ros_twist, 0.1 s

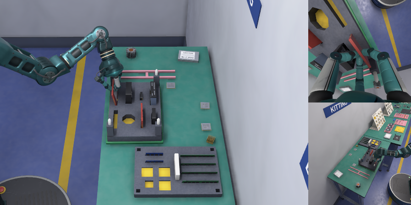R 544 111 102, 6 -2 -100, -26 96 -4, 5, tips 0 -9 149, 13 7 152, -8 4 149. Base. Camera 358 -1208 1351, 19 68 -71, 97 -25 1

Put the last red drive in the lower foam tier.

twist: {linear: {x: 0.020, y: -0.005, z: -0.010}, angular: {x: 0.07, y: 0.29, z: 0.00}}
gripper: {position: 0.000}
thumb: {thumb_x: 0.000, thumb_y: 0.000, thumb_z: 0.000}
index: {index_x: 0.000, index_y: 0.000, index_z: 0.000}
middle: {middle_x: 0.000, middle_y: 0.000, middle_z: 0.000}
cmd_vel: {linear: {x: 0.000, y: 0.000}, angular: {z: 0.00}}
